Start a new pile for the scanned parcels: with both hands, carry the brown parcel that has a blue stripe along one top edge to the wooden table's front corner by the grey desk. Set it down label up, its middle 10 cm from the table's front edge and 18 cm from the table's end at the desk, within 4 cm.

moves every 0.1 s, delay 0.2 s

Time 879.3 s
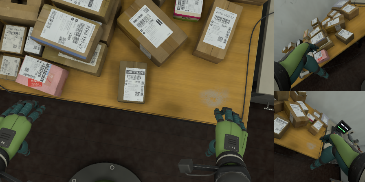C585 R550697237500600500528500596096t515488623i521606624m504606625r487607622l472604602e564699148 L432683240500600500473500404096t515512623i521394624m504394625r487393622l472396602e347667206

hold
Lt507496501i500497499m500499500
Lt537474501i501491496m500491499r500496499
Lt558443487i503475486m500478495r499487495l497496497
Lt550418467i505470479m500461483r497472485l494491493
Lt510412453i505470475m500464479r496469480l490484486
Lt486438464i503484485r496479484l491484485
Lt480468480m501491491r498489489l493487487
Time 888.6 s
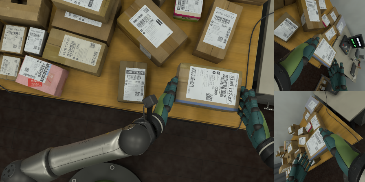C585 R563708253413523543548563561029t556604575i527643598m505653602r482645597l460623585e582682131 L539707257596528505524429433030t555396574i527356596m504346602r483356598l460377585e423694207

R491537500r500496504 L508534496e502506495
R490529501i499497503r500496504 L507527496e502504497
R490522501 L507520496r501502502e502503497
R490515501i499497504 L507513497r501502503e503501498
R489510501i499497504 L507507497i499503503e502500499
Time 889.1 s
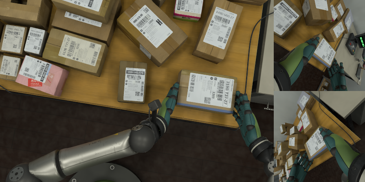C585 R565729252413523543547563561029t556604575i526643597m504654602r483644597l460623585e578690133 L541729256596528505524429434030t555396574i527357597m504347602r483356598l460377585e423697205

Rm501488511 L507502496r501502502e502500500
Ri499499502r499497504 Lr500502502
Lr499502501
R489502500i499499501m499489511r498497504 Li498502502m499511511r498501501
Ri499497503 L507499496499503496500
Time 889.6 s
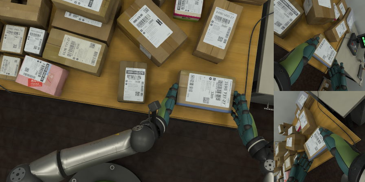C585 R565732252413524544548562562029t556604575i527643598m507653602r484644598l460623585e577691133 L541732256596528506524430433029t555396574i527357597m507347602r485356599l460377585e423697205

Rm498489511r497498503 Lm498511511r498502502
Ri499499501m497489511 Lm498511511r498501501
Lm497511511
R493501500500496504500r498499502 L503500497m497511511
R498502499m496489511 L499500498m497511511
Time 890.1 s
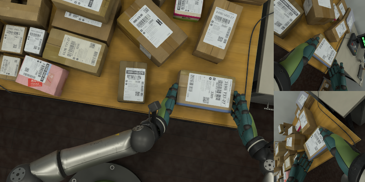C585 R564732252413524544548562562029t556604575i526643597m506653602r482645598l460623585e577691133 L541731256596528506524430432029t555396574i526357597m507347602r483356598l460377585e423697205

R504501498m496489510 L493499499m497511510r499500501
R510498498i500500499r499499501 L487497500i500501502m496509509r500499499
R513487495i501501499m496492507r500503497 L484487498i501498499m497508507
R513473490m498493505r501504496e511486492 L483474496i501498498m499507506r501498497e477495510
R510462483i501501499m500504496r501504495e517480481 L485463489m501495495r500497497e478491511
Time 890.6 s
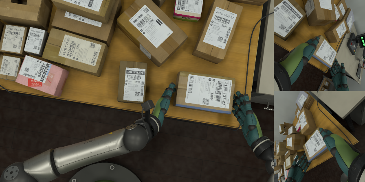C585 R569731251412522541545563563024t556604575i526642598m502643611r481642601l460623585e577691134 L535729256597525504521429433024t555396574i526358599m502356612r482357600l460377585e416698206

R506457477m502509492r501502497e519478472 L487457481i501499498m502491492r500497497e481491510
R502457471m502509492e519477466 L489457473i501500499m502490491r500498497e485493507
R500460465m502506494r500502498 L490460468m501494493r500498498e488494505
R499468464m501504496r500501498 L491468467e491496503
R498476467r500502498 L492476468r500499498e494498502
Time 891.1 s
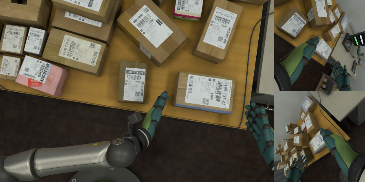C585 R572709237411521541544563563028t556604575i527643597m504651605r482644599l460623585e587679118 L528707244597525503520429433028t555396574i527357597m504348604r482356599l460377585e406694211

R498484475r500500499 L494484475m500499499r500498498
R499491483r500499500 L496490483
R500495491r500499501 L498495492r500499498
Lr500498498
L500500500
